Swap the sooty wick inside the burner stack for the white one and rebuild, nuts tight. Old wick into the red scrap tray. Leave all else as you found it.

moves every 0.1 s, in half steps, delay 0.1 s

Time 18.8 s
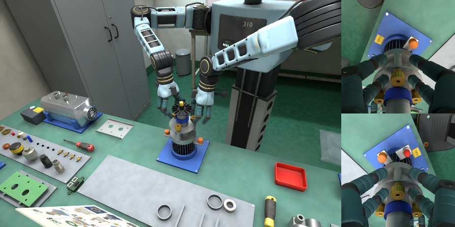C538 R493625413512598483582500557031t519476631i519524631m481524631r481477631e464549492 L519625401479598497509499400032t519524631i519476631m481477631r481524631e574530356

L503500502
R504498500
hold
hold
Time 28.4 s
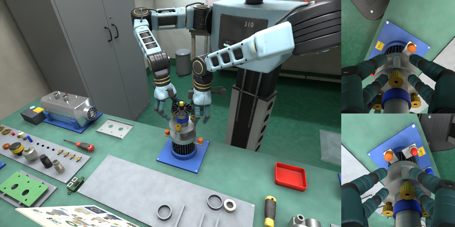C538 R489625412512598483582499558031t519476631i519524631m481532632r481476631e464551491 L519624401492600499509500400032t519524631i519476631m481476631r481524631e572533356

R566502529m500493499
R564500477m500497500
R519500439m500499500
R471500430
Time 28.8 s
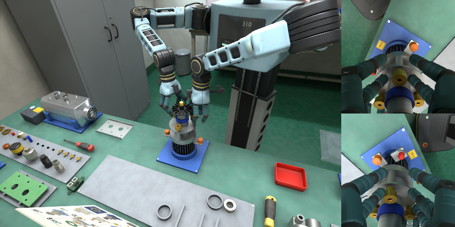C538 R495625417512598482582501557031t519476631i519524631m481524631r481471632e464550495 L518624402493600499509500400032t519524631i519476631m481476631r481524631e572533356

R440498472m500501500r500508499
R438498520r500503499
R479500536m500499500r500501500
R520500525501500503500m500491499r500499500
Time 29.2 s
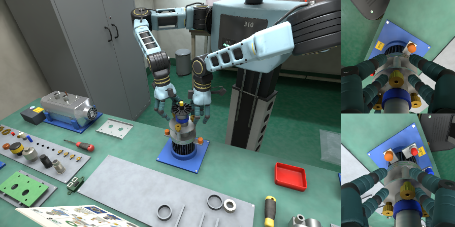C538 R489625411513598483582499558031t519476631i519524631m481533632r481477631e464551491 L519624401492600499509500400032t519524631i519476631m481476631r481524631e572533356

R536496505511500509500m500490498
R531490495521500516500m500496499
R517490494521500516500m500499500
R510492499
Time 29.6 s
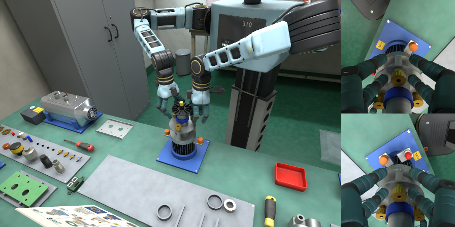C538 R493624413507599489582500557031t519476631i519524631m481523630r481476631e464550490 L518624401492600499509500400032t519524631i519476631m481476631r481524631e572533356

hold
hold
hold
hold
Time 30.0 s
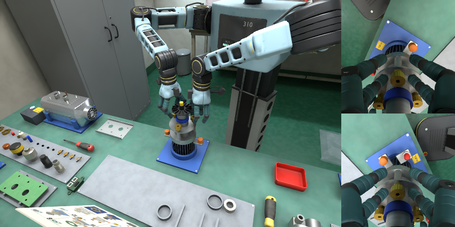C538 R493624413504600493582500558031t519476631i519524631m481524631r481476631e465548486 L518624401492600499509500400032t519524631i519476631m481476631r481524631e572533356

Lm500513500r500487500
Lm500522492r500478492
Lm500522492r500478492
Lm500522491r500478491
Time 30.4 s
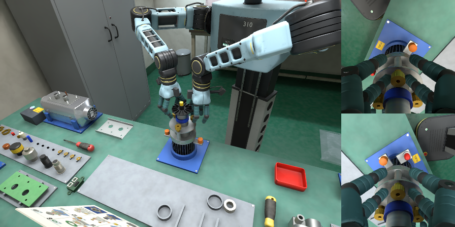C538 R493624413504600493582500558031t519476631i519524631m481524631r481476631e465548486 L518624401492600499509500400032t519524631i519476631m481483631r481517631e572533356

Lm500522490r500478490
hold
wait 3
Rm500487500r500512501
Rm500478492r500522492
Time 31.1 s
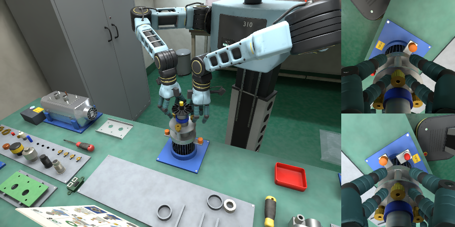C538 R493624413504600493582500558031t519476631i519524631m481524631r481476631e465548486 L518624401492600499509500400032t519524631i519476631m481483631r481517631e572533356

Rm500478491r500522491
Rm500478490r500522490
hold
Rm500479490r500522490
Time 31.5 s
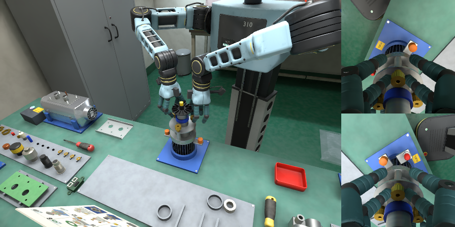C538 R493624413504600493582500558031t519476631i519524631m481516630r481483630e465548486 L518624401492600499509500400032t519524631i519476631m481483631r481517631e572533356

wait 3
R502498501 L503498502
R502496501 L503496502
L502494501
R502492501 L502492501
R502482501e502486501 L502480501
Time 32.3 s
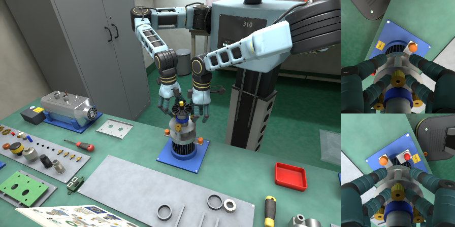C538 R493624413504600493582500558031t519476631i519524631m481516630r481483630e465548486 L518624401492600499509500400032t519524631i519476631m481483631r481517631e572532356

R500470504 L507468500500502500500
R484470521 L531468499500512500500e528480491
R465482542 L557480498500526500500
R446512559 L577502498500536500500
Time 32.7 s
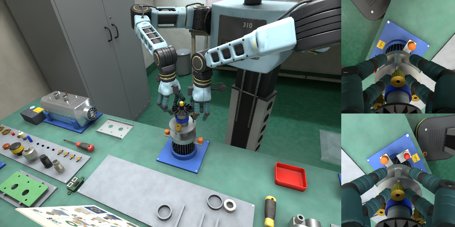C538 R492620414504600493582500558031t519476631i519524631m481516630r481483630e465546487 L520620401492600499507500400032t519524631i519476631m481483631r481517631e575531356

R436542567 L585524496500544500500
R440574560 L582554494500548500500
R450598547 L572582491498548499500
R463614532 L557608489499546497500
